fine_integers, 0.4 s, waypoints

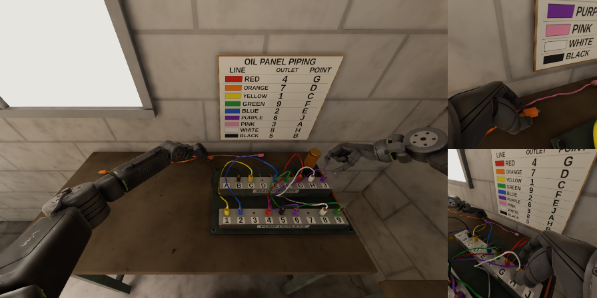R 493 -350 179, -17 56 -81, 97 25 -3, 17, tips 13 18 104, 13 60 105, 5 37 62, -8 34 55, -18 33 50. L 674 76 34, 2 -60 -80, -100 -2 -1, 4, tips 13 -28 104, 13 -52 105, 6 -37 53, -8 -34 48, -18 -34 44. Base. Head 0 42. Camera 138 -1 571, 74 0 -67, 0 -100 0
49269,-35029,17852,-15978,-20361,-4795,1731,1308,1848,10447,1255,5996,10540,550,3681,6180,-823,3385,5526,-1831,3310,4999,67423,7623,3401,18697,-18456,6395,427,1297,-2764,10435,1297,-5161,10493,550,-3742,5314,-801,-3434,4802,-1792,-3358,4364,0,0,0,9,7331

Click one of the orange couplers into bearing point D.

49231,-35036,17866,-15984,-20369,-4790,1719,1302,1857,10447,1303,6002,10574,547,3688,6197,-826,3390,5548,-1817,3311,5006,66747,6547,7721,17185,-22619,4510,0,1403,-3309,10284,1386,-4593,10346,548,-3780,5272,-898,-3514,4733,-1796,-3478,4264,1,23,0,6,7332
